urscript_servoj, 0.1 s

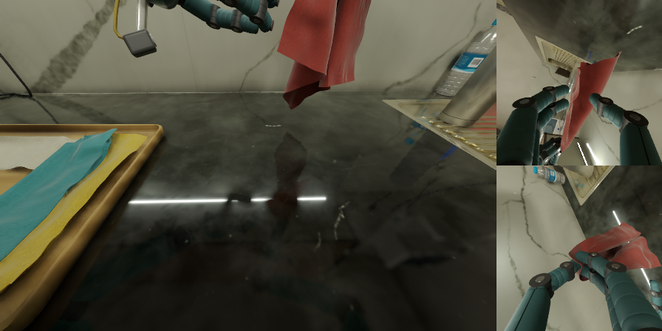R joints 122 51 -82 104 77 -102 -76, 509 -131 1217, 62 -36 -70, -61 34 -71, 0, tips 0 -4 146, 12 3 147, -12 4 147. L joints 77 64 -75 112 -49 15 60, 463 -8 1053, 22 -91 -34, 89 33 -30, 30, tips 0 24 145, 12 -23 147, -12 -23 147. Torso joints 489. Base. Head 0 42. Camera 192 0 1053, 74 0 -67, 0 -100 0
servoj([2.1302, 0.8824, -1.4398, 1.8195, 1.3473, -1.7737, -1.3273]) # right
rq_move(255) # right
set_thumb([0.000, -0.004, 0.146]) # right
set_index([0.012, 0.003, 0.147]) # right
set_middle([-0.012, 0.004, 0.147]) # right
servoj([1.3359, 1.1115, -1.3037, 1.9539, -0.8583, 0.2668, 1.0477]) # left
rq_move(195) # left
set_thumb([0.000, 0.024, 0.145]) # left
set_index([0.012, -0.023, 0.147]) # left
set_middle([-0.012, -0.023, 0.147]) # left
set_torso([0.489])
set_base([0.000, 0.000, 0.0000])
set_head([-0.0005, 0.7342])

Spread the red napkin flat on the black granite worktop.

rq_move(254) # right
set_thumb([0.000, 0.013, 0.136]) # right
set_index([0.012, -0.012, 0.140]) # right
set_middle([-0.012, -0.008, 0.140]) # right
servoj([1.3449, 1.0968, -1.3166, 1.9462, -0.8643, 0.2564, 1.0535]) # left
rq_move(209) # left
set_thumb([0.000, 0.023, 0.145]) # left
set_index([0.012, -0.021, 0.147]) # left
set_middle([-0.012, -0.021, 0.147]) # left
